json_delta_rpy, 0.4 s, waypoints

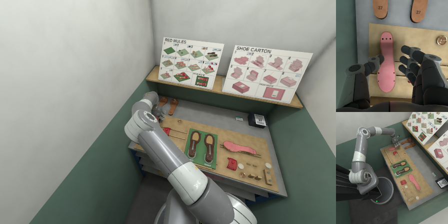R 699 365 891, 26 -3 -97, -11 -99 1, 42, tips 0 -34 176, 30 32 178, 0 32 178, -30 32 178. Base. Camera 18 169 1710, 67 10 -73, 15 -99 0

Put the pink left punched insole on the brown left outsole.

{"arm": {"position": {"x": -0.1, "y": 12.6, "z": -21.8}, "rotation": {"roll": -0.2, "pitch": 3.6, "yaw": 3.4}, "thumb": {"thumb_x": 0.0, "thumb_y": -0.3, "thumb_z": 0.3}, "index": {"index_x": 0.0, "index_y": 0.1, "index_z": -0.1}, "middle": {"middle_x": 0.0, "middle_y": 0.1, "middle_z": -0.1}, "ring": {"ring_x": 0.0, "ring_y": 0.1, "ring_z": 0.3}}, "base": {"forward": 0.0, "left": 0.0, "turn_left": -0.1}}
